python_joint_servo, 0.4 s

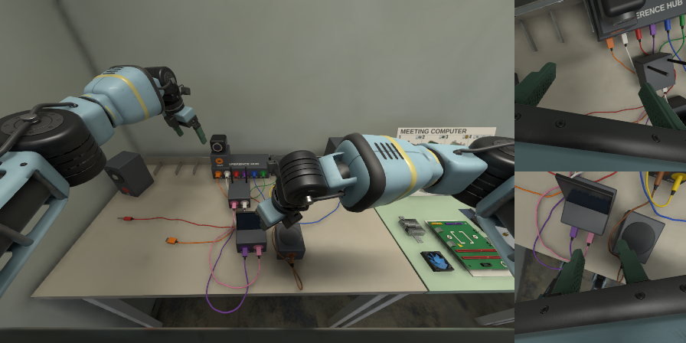R joints 103 28 -92 123 -104 80 63, 377 -39 199, 25 16 -96, 55 -83 0, 44. L joints 110 15 -100 28 -75 79 -17, 695 249 273, 24 -13 -96, -48 -88 0, 110. Torso joints 505. Base. Head 0 40. Camera 114 0 590, 76 0 -64, 0 -100 0
right.servo_j([1.795, 0.490, -1.614, 2.149, -1.821, 1.389, 1.104])
right.gripper.move(0.044)
left.servo_j([1.915, 0.269, -1.743, 0.487, -1.308, 1.385, -0.292])
left.gripper.move(0.110)
torso.move(0.505)
base.move(0.000, 0.000, 0.000)
head.move(0.001, 0.701)

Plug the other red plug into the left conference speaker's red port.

right.servo_j([1.795, 0.481, -1.614, 2.140, -1.819, 1.391, 1.104])
left.servo_j([1.909, 0.260, -1.740, 0.459, -1.304, 1.389, -0.310])
base.move(0.011, 0.016, 0.021)
